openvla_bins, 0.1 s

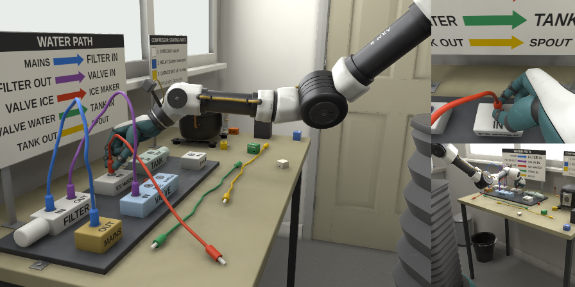R -237 47 905, -35 90 -27, -83 -16 53, 1, tips 17 36 124, 17 59 126, 6 45 63, -10 43 56, -22 42 51. Base. Camera 353, 0 -97 -26

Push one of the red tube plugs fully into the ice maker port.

128 128 128 128 128 128 0 128 128 128 128 128 128 128 128 128 128 128 128 128 128 128 128 128 128
